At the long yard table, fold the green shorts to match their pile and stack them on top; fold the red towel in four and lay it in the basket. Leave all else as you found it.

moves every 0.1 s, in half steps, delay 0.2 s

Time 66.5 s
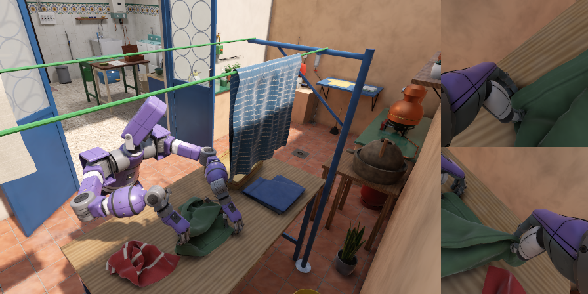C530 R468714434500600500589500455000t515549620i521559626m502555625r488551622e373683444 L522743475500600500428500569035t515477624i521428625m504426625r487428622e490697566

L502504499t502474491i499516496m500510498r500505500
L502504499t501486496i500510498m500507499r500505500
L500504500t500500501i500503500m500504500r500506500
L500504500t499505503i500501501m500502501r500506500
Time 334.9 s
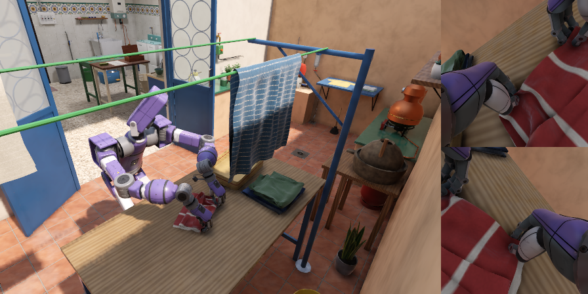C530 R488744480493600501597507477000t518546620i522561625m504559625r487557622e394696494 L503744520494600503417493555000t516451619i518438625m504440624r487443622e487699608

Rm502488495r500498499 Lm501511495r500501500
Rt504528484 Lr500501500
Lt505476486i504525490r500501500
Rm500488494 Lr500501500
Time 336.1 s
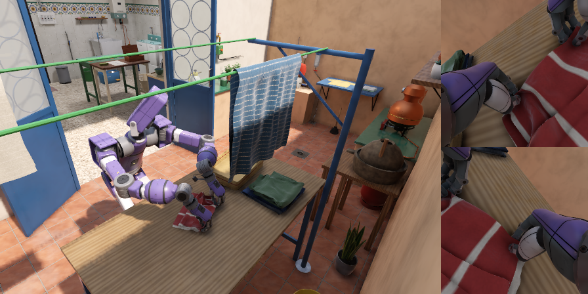C530 R488744479493600501597507476000t517546621i521561626m503559626r487554622e394696494 L503743521494600503417493555000t520452620i523439626m504443625r487447622e487699608

R496492500499496498500 L496492500499496498500i495526488
R492476501499492494500 L492476501498492495500t499473484m500512494r500501500
R491460504498492490500 L490458502496492491500i495527488
R487450506499494487500 L486450504495494489500
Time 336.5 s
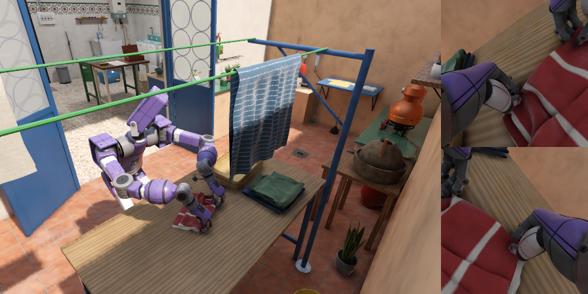C530 R487743480493600501597507478000t517546621i521562626m503559626r487554622e393696493 L503743521494600503416493554000t521452620i524439626m505442626r487447622e487699609

R483448506499496487500 L483450506495496489500
R478448505498498486500 L478448505494500487500
R475450507498500486500 L476450506493502485500m500512494e503476507
R472452506498502486500e452486476 L477452508492502486500e502474510
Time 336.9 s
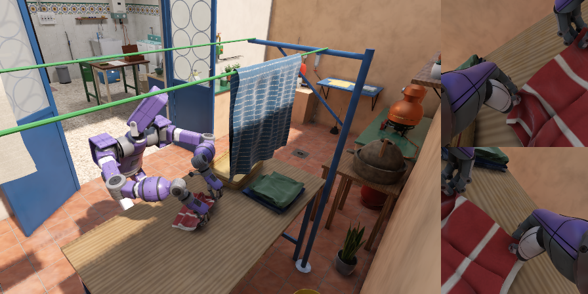C530 R485733480502600500598498482000t517546621i521562626m503559626r487554622e386694489 L500733521502600499413502550000t520451620i521438626m504443625r487448622e487695609

R470450507499502483500e448484477 L475452509492502488500i498528487
R471450509499500483500 L474452510492504488500
R472454511498500486500 L478452510492506486500
R477454513496502486500 L483452512492506488500
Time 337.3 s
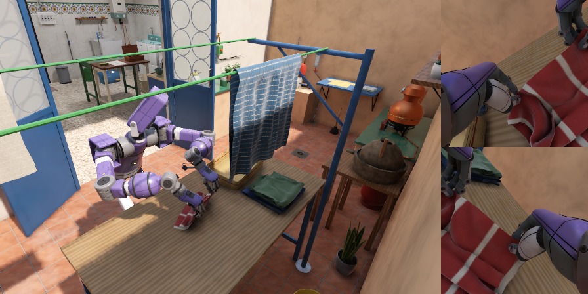C530 R480722482514599497597486482000t517546621i521562626m503559626r487554622e376691483 L495722523512599493415514550000t519451620i521438626m503443625r487448622e488690611

R481452517496504486500 L486450513492506488500
R483452521498504486500 L491452513491506489500
R487450524498504486500 L497452517491508491500
R489452525497504488500r501498499 L501452522491508491500
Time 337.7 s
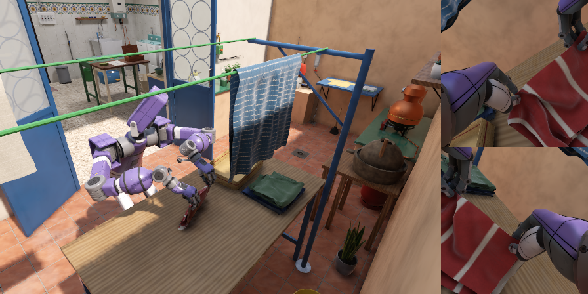C530 R474711485526597494595474481000t517547621i521562626m503559626r487554622e366689480 L491710525522596485420527553000t519451620i521438626m503443625r487448622e489686615

R494452529497506488500 L504452524491510491500
R496454530497508488500e498482501 L507456525491510491500e503482545
R500456533497508488500e503480501 L510456526493510490500e501486546
R500458535497508488500e508482503 L513456529493512490500e500492548
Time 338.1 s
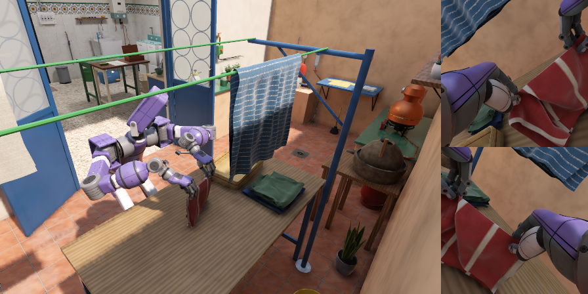C530 R473701490533594492591466478000t517547621i521562626m503559626r487553622e365687480 L492701529527594479425535556000t519451620i521438626m503443625r487448622e489684621

R503460536498508490500 L518460529494512492500e500496553
R506458537498510490500 L521458532492512493500
R506462537498510490500 L520462530494512492500
R506468532497508493500 L521468528495512494500
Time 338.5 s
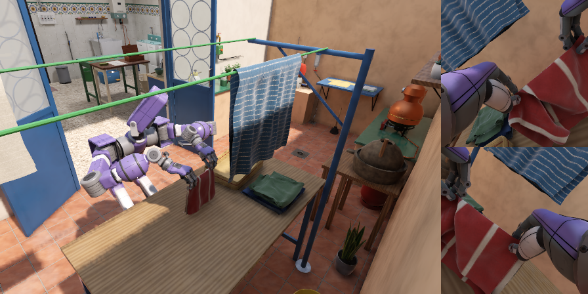C530 R473692497541590487586457474000t517547621i521562626m503559626r488553622e366683481 L495691535532590471432543560000t519451620i521438626m503443625r487448622e489682631

R507474525498508495500 L518476520496510495500
R506484517 L513484514497506497500
R502492510498502496500 L508490507
R500498504
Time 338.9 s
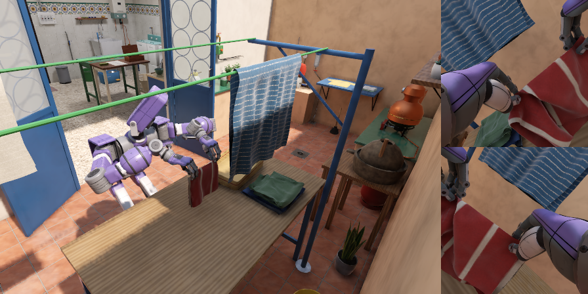C530 R475684504545587482582451468000t517547621i521562626m503559626r488553622e372679483 L499684541533587464440549564000t519451620i521438626m503443625r487448622e488682642

hold
hold
hold
hold
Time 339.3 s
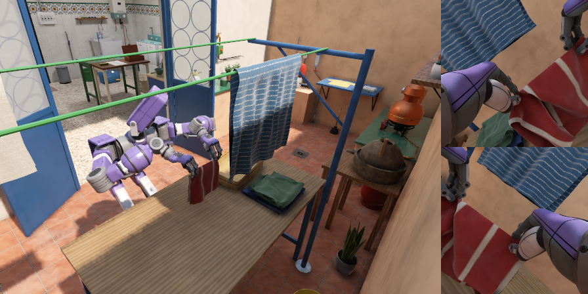C530 R475683505546587482581450468000t517547621i521562626m503559626r488553622e372679483 L500683541534587464441549564000t519451620i521438626m503443625r487448622e488682643

hold
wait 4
R500496500 L500496500
R500490500502502499500 L500492500500502500500
R501482502 L499484498
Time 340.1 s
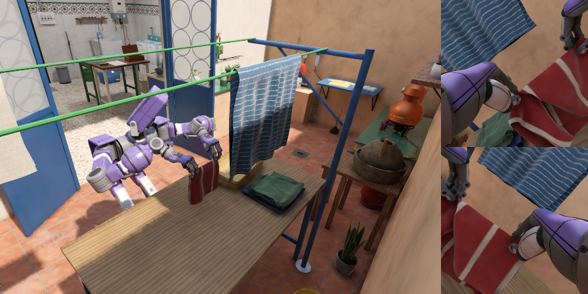C530 R475683505546587482581450468000t517547621i521562626m503559626r488553622e372679483 L500683541534587464441549564000t519451620i521438626m503443625r487448622e488682643

R502478504500502500500 L499478498499502498500
R499474503 L499476498
R499474503500502500500 L499476498500502500500
R501480502 L499480498500502500500
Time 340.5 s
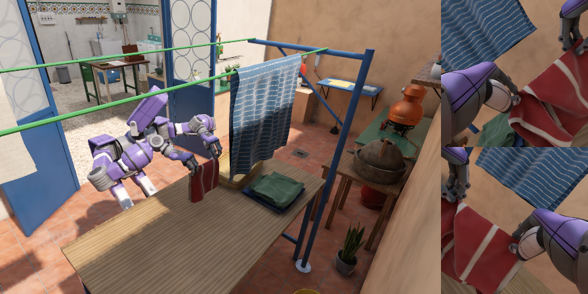C530 R475679506546587482580451467000t517547621i521562626m503559626r488553622e373678484 L500679541534587463442550564000t519451620i521438626m503443625r487448622e488681642

R501488502 L501488497
hold
R500498500 L500498500
hold
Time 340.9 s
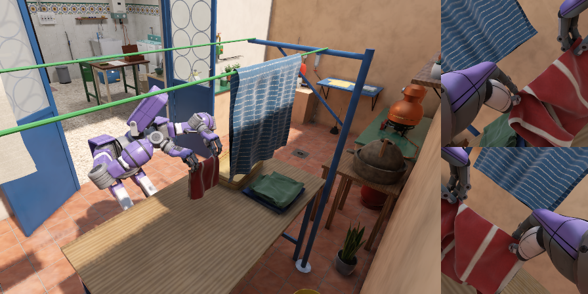C530 R475676506546587481580451467000t517547621i521562626m503559626r488553622e374675485 L500676541533587463443550565000t519451620i521438626m503443625r487448622e488679641

hold
hold
hold
B499502500
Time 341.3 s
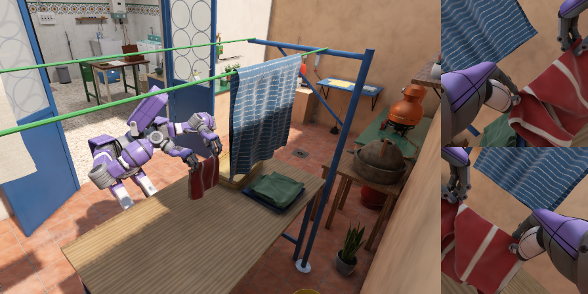C530 R475676506546587481580451467000t517547621i521562626m503559626r488553622e374675485 L500676541533587463443550565000t519451620i521438626m503443625r487448622e488679641

B498505500
B498508500
B497512500
B496516500
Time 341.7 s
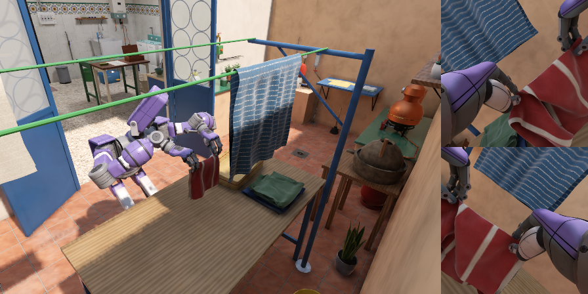C530 R475676507546587481580451466000t517547621i521562626m503559626r488553622e375675485 L500676542533587463443550565000t519451620i521438626m503443625r487448622e488679642

B496519500
B495523500
B494526500
B493528500
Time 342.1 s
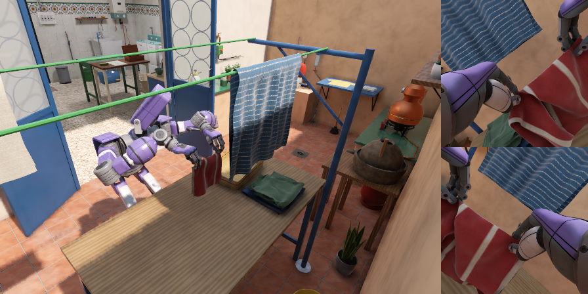C530 R479676514546587481580450467000t517547621i521562626m503559626r488553622e378675491 L504676548533587463443550565000t519451620i521438626m503443625r487448622e492679647

B493531501
B492533501
B492535500
B491536500
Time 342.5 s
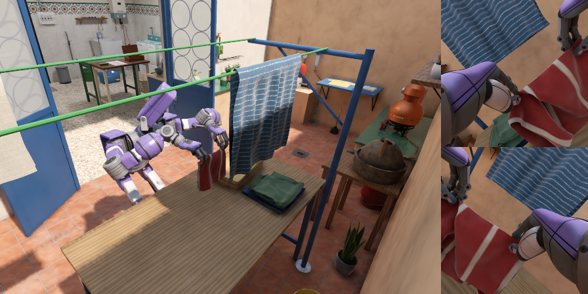C530 R485676525546587481580450467000t517547621i521562626m503559626r488553622e384675502 L510676560533587463443550565000t519451620i521438626m503443625r487448622e497679658

B491537500
B491539500
B491540500
B491539500
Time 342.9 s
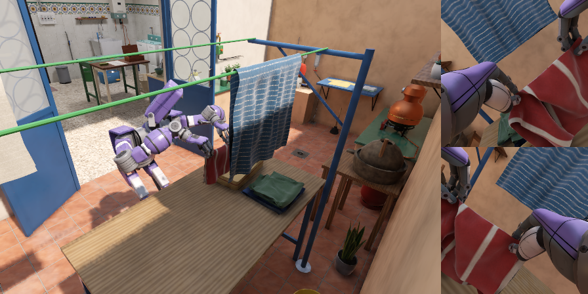C530 R493676539546587481580450467000t517547621i521562626m503559626r488553622e392675516 L518676574533587463443550565000t519451620i521438626m503443625r487448622e505679672

B490539500
B490538500
B491537501
B492536501
